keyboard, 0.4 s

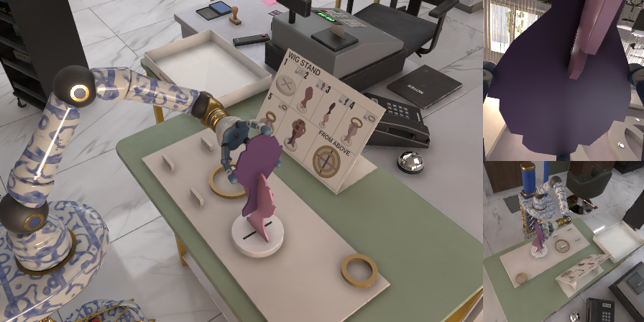R 27 729 741, 58 -1 -81, 77 -29 56, 139, tips 0 -81 147, 65 37 147, -66 38 148. Base. Camera 1045, -1 71 71, 100 2 0

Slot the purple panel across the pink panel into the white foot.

> f48 x15
